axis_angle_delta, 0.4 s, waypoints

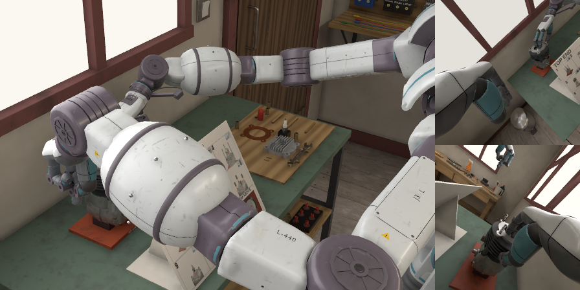R 825 23 215, 9 37 -92, 17 91 38, 51, tips 21 23 153, 30 93 155, 6 94 154. L 678 473 405, 0 0 -100, -87 50 0, 0, tips 30 -55 100, 26 -60 154, 8 -55 93. Base. Camera 178 1207 1038, 25 -82 -51, -95 -31 3

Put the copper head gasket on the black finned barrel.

right position: 0.1 0.0 7.7; gripper: 5.0; thumb: 0.0 0.0 0.0; index: 0.0 0.0 0.0; middle: 0.0 0.0 0.0
left position: 0.0 0.0 0.1; rotation: -0.01 -1.00 -0.02 0.1; thumb: 0.0 -0.1 0.0; index: 0.0 0.1 0.0; middle: 0.0 0.0 0.0
base: 0.0 0.0 0.0
